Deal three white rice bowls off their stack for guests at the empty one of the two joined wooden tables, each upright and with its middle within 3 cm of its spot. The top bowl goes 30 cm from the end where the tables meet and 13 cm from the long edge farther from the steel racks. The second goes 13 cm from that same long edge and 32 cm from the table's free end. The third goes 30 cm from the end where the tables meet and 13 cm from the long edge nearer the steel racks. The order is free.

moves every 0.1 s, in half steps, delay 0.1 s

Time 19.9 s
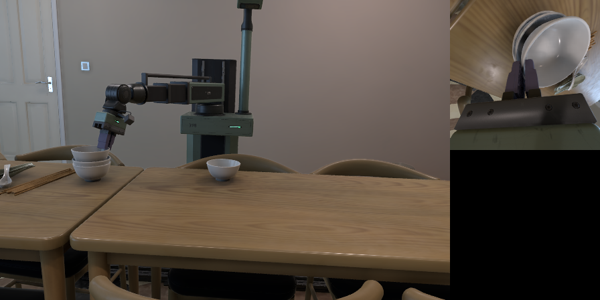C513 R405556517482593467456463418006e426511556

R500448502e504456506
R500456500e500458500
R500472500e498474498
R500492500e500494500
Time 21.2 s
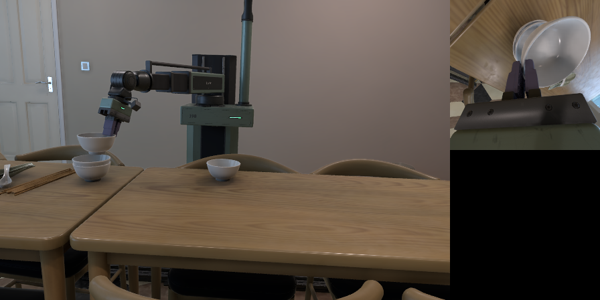C513 R413548517484593466460462417006e432503556

R623500496498480500500
R627500497498478500500
R627498497500478500500
R627498497500476500500
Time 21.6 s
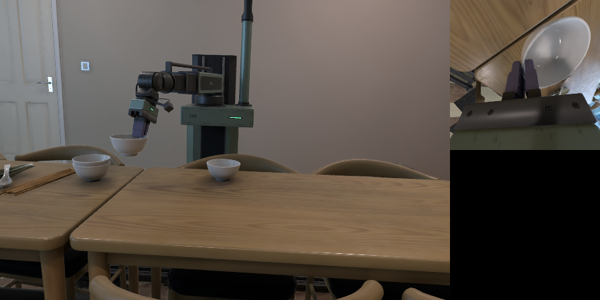C513 R438548516488593464473462412006e451503558

R629500497498476500500
R627500497498476498500
R626498499500476498500
R628498499500476500500
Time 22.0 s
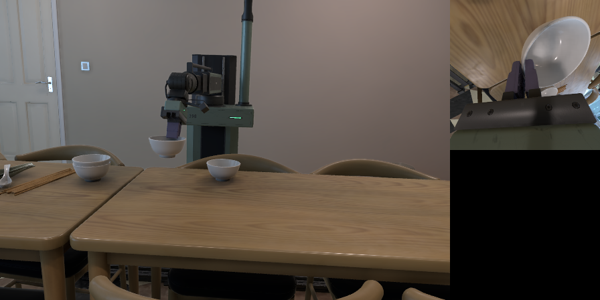C513 R467548516495593462489462408006e472503559

R628498499498474500500
R628500501498474498500
R628500501500476498500
R628500501500476500500
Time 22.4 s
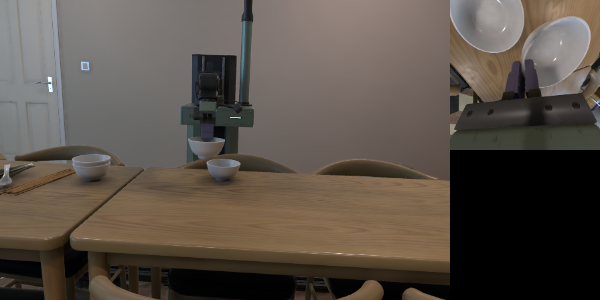C513 R495548516502593462507462408006e492503559

R626498501498476500500
R626498503498476498500
R628498505498476498500
R628500503498478500500
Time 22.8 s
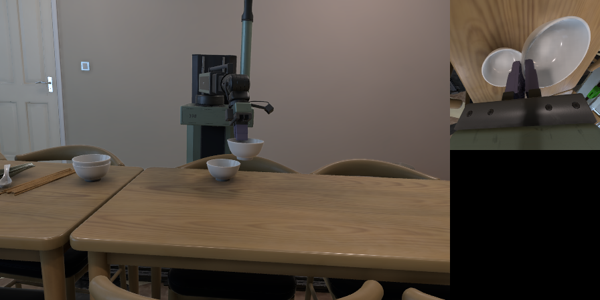C513 R523548516509593464523463410006e512503558

R628500503500478500500
R628498505500478498500
R628498505500478498500
R626498505498480498500
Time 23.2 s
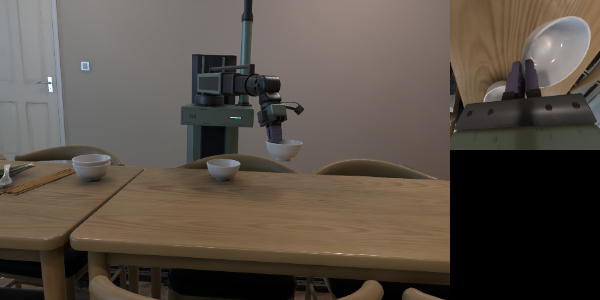C513 R551548517514593466538463415006e534503557

R628500505498480498500
R628500505498480498500
R628500505500482500500
R628498505500484500500
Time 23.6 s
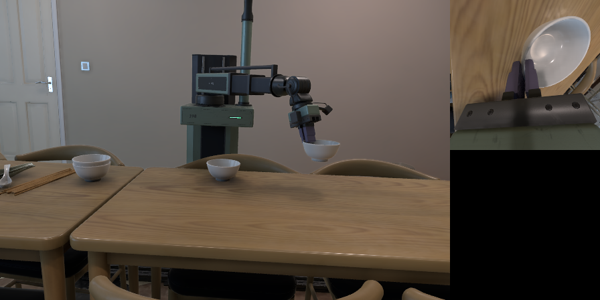C513 R579548519520593468551462422006e556503555

R628498505498484498500
R626498505498484498500
R626498505500484498500
R626498505500486498500
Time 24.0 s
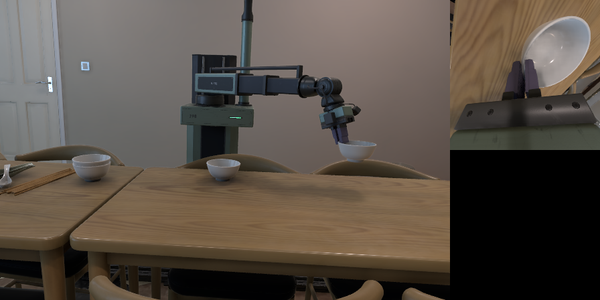C513 R607548520523593471560463429006e580503553

R620498504498486498500
R602500505498488498500
R578500503498492498500
R552498502
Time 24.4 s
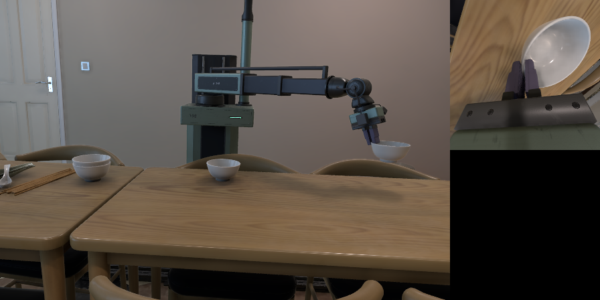C513 R633548521526593474567463436006e602503552

R530498500500498500500
R514498499500498500500
hold
R500498500
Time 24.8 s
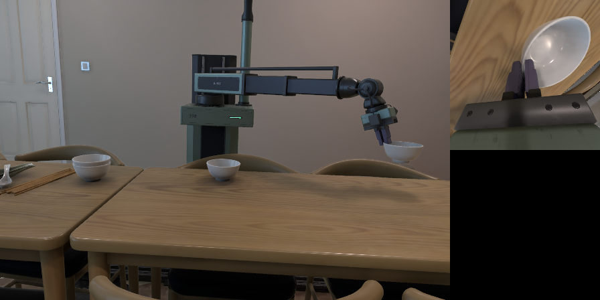C513 R641548522527593474568463437006e609503551

hold
R500500500500500498500
R500508500e498510500
R500522500e498526502
R500538500e500536500
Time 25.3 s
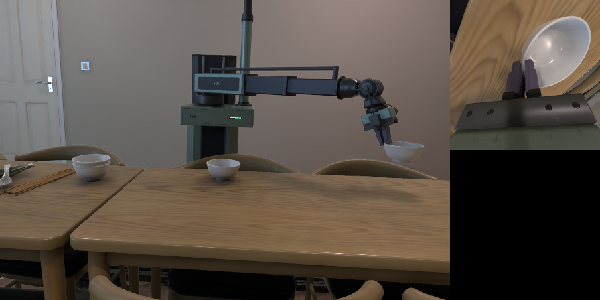C513 R641549522527593475568463437006e609503551

R500550500e502542498
R500556500e502544498
R500552500e502542500
R500552500e500542500
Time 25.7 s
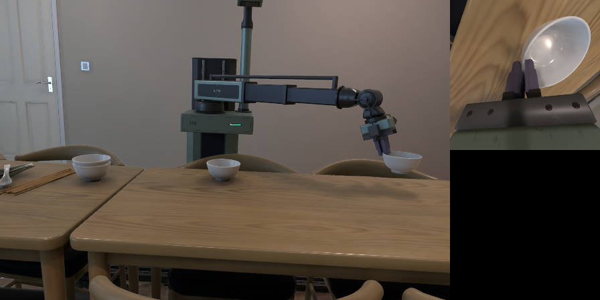C513 R641558521527593475569464437006e610512550

R500550500e500542502
R500546500e498542504
R500532502e496536506
R498514502e498518504
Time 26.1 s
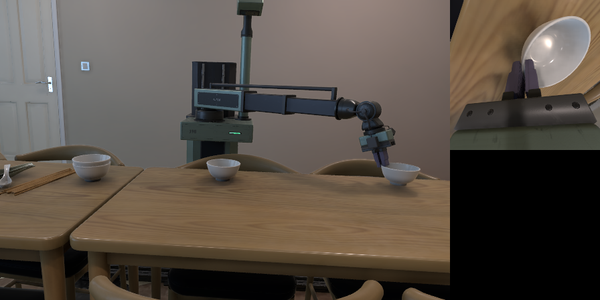C513 R641569521527593475568463437006e609524551

Re498504500
hold
hold
R500498500498500500538
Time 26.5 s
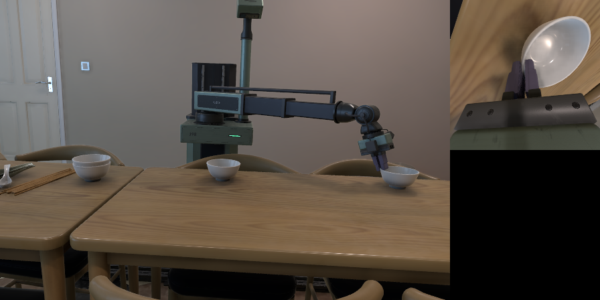C513 R641570522528593475568463437006e609525551

R500500500500500500500
hold
hold
hold
hold
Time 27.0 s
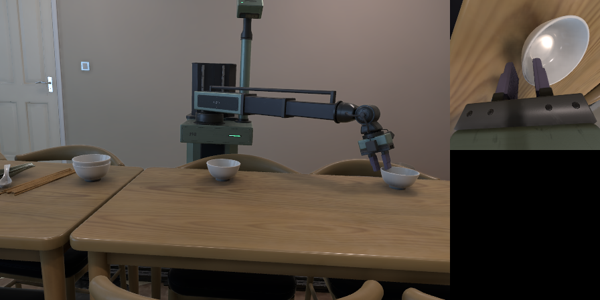C513 R641570522527593475568463437041e609524551

hold
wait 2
R502490500e500490500
R500472500e500472500
R500456500e498460502
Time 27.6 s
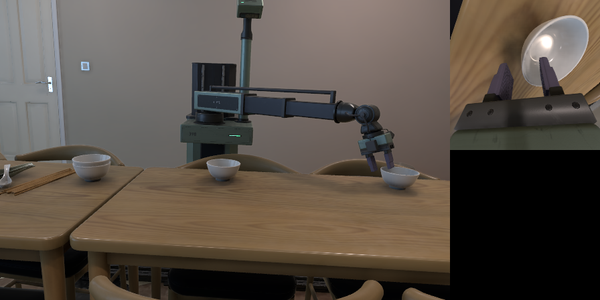C513 R641569522528593475568463437044e609524551

R500450500e498456502
R500456500e500456500
R500466500e500466500
R500484500e500484500
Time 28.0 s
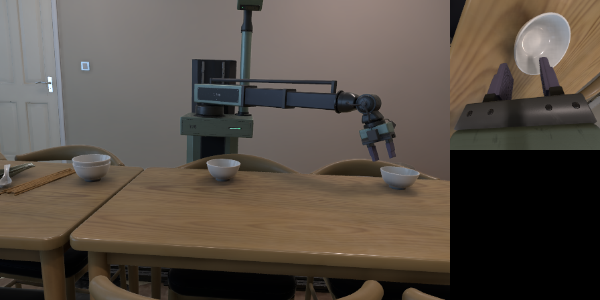C513 R641559522528593474568462437044e609514551

hold
hold
R486500499
R468500498500502500500
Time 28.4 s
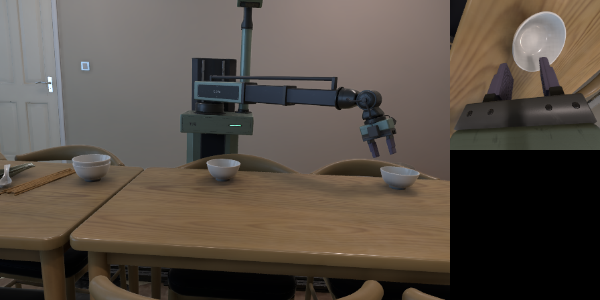C513 R641557522528593475568463437044e609512551

R442500496500506500500
R416500496500510500500
R390500495500512500500
R378500494500514500500
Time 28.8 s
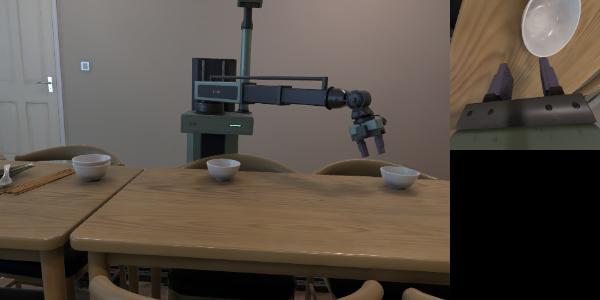C513 R629557521527593473565462434044e598512552

R376500494500514500500
R374500493500516500500
R372500493500516502500
R374500493500516502500
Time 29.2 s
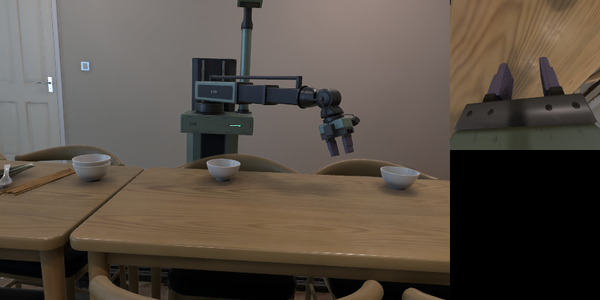C513 R601557520524592471557462428044e574512553

R374500493500518502500
R374500493500518502500
R372500493500520500500
R372500493500520500500
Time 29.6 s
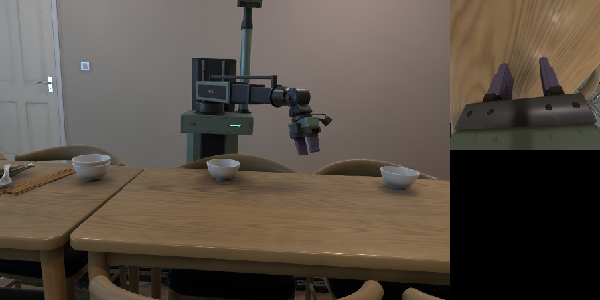C513 R573557518520593468548462421044e551512555

R374500493500520502500
R374500493500522502500
R374500493500522502500
R374500495500522502500
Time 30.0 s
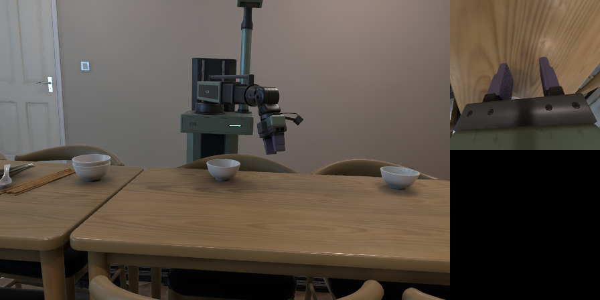C513 R545557517515592465535462414044e528512557

R372500495500524500500
R372500495500524500500
R372500495500524502500
R372500495500524502500
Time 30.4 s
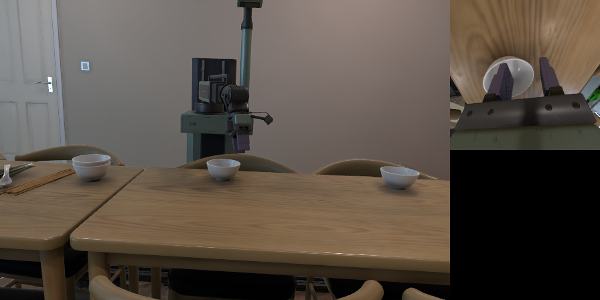C513 R517557516509592463519462410044e507512559

R372500495500526502500
R374500497500526502500
R372500499502524502500
R372500499502524502500
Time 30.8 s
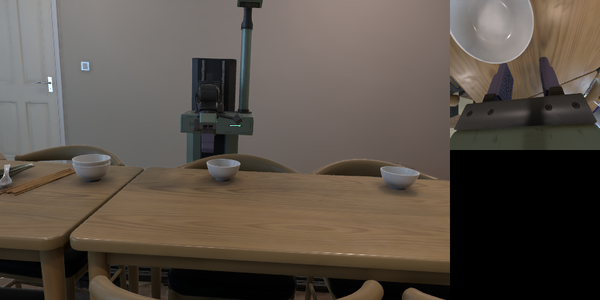C513 R489557516501592462502462408044e487512559

R372500497500526502500
R372500499500526502500
R372500501500524502500
R372500501500524500500
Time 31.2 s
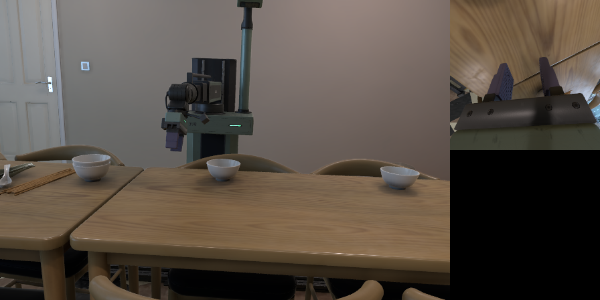C513 R457557516493593463483462409044e462512559

R372500501500524500500
R372500501500524502500
R374500501500522502500
R378500502500520502500
